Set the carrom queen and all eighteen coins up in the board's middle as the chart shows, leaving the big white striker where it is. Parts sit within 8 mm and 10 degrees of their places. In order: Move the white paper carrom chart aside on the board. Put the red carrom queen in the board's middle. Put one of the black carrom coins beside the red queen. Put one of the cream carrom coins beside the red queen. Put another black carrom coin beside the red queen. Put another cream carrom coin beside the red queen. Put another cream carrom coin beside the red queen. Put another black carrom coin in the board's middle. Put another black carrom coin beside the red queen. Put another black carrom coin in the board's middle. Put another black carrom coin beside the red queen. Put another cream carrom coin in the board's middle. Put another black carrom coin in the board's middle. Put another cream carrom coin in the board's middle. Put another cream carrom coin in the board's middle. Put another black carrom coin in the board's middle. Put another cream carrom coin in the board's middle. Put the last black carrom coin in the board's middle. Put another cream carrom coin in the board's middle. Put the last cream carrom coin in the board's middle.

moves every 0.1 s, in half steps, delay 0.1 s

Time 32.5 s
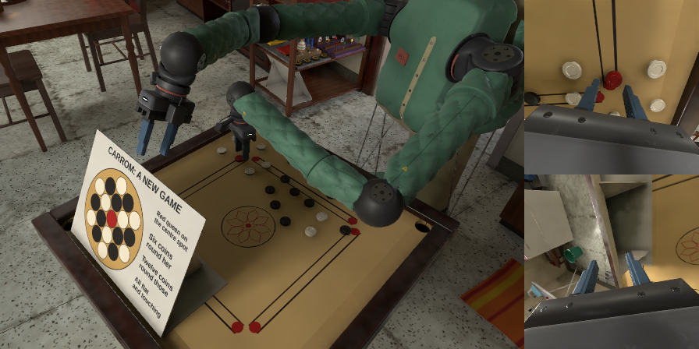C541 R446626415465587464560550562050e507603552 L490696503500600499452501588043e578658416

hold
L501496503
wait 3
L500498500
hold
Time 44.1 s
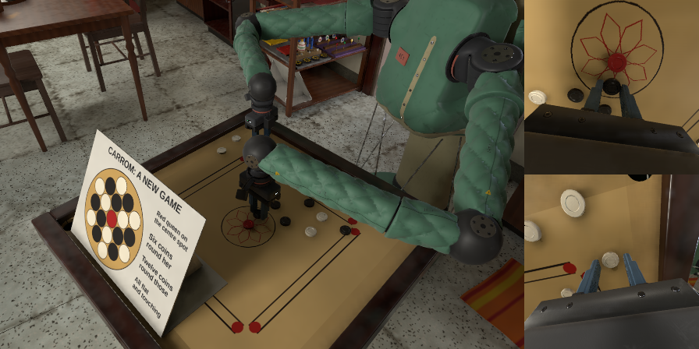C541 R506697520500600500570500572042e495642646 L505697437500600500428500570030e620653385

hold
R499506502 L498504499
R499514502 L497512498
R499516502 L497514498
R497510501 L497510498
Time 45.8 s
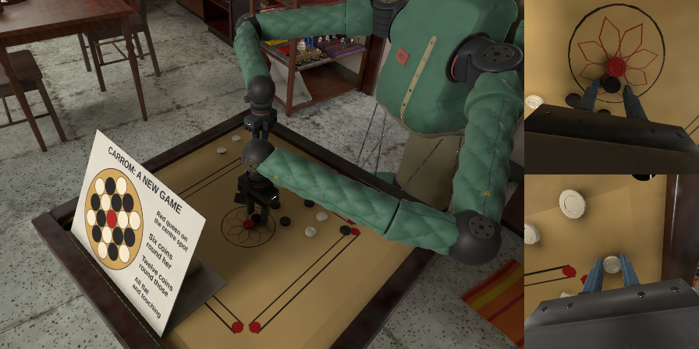C541 R505696519500600500570500572030e495642645 L505696437500600500429500571042e620653385

R495476457 L543474518500506500500
R494480436 L563480528500508500500e529494487
R489486417 L581486536500510500500e541494482
R488492402 L592492541500510500500
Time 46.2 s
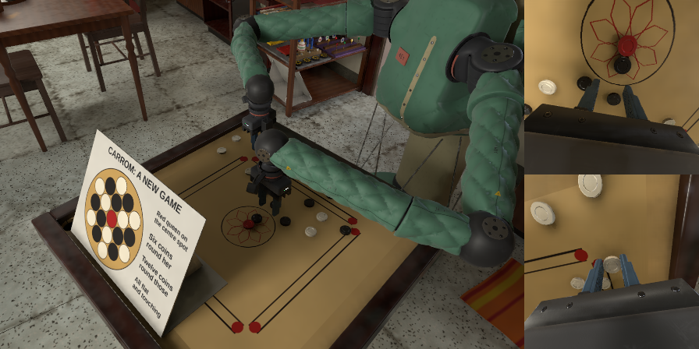C541 R504693507501600500570499572030e492641633 L516693441500600500433500574042e627651382

R488496395499500502500 L599496545501510498500
R486496394 L601496546501510498500
R485496396 L602496547500512500500
R485498396 L601496546500512500500e547496488
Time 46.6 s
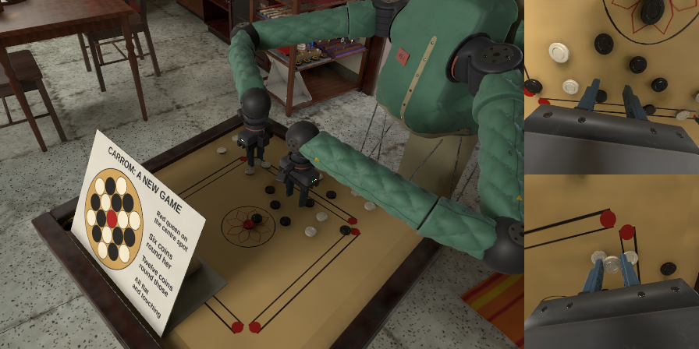C541 R501693485500600500570499572030e492641611 L536693450499600500439500579042e639651378

R486498394 L599502545501510498500
R486498394 L589506541501510498500
R485498396 L571510533501510498500
R484498393 L555512525499510497500
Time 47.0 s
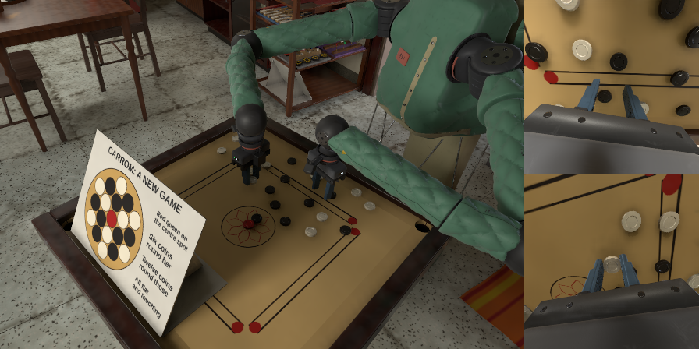C541 R498693463501600500570499572030e494640590 L554695458499600500445500583042e648651376

R486500399 L535512519
R487504408 L519506511500504500500
R488510426 L509500505
R492512447
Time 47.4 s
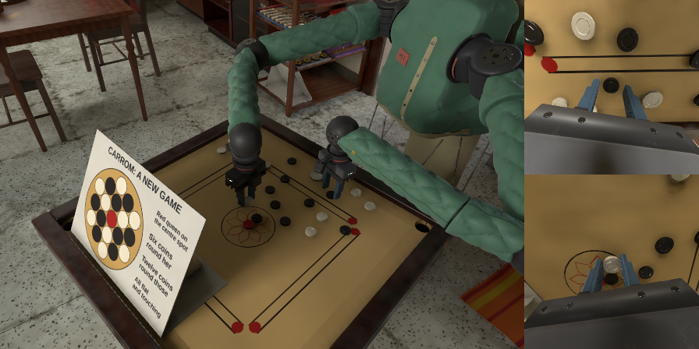C541 R495695444501600500570499572030e500639570 L559697460500600500448500585042e651651375

R496510467
R498504485
R499500495
hold
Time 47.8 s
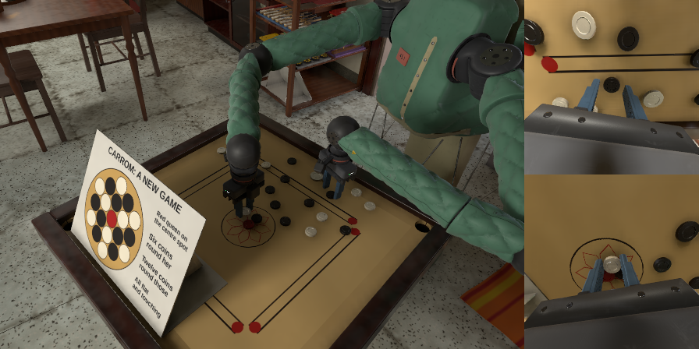C541 R494697439500600500570500572030e502640566 L559697460500600500448500585042e651651376

hold
hold
R502504501 L501506503
R502512501 L501514503
R503516499 L501516503
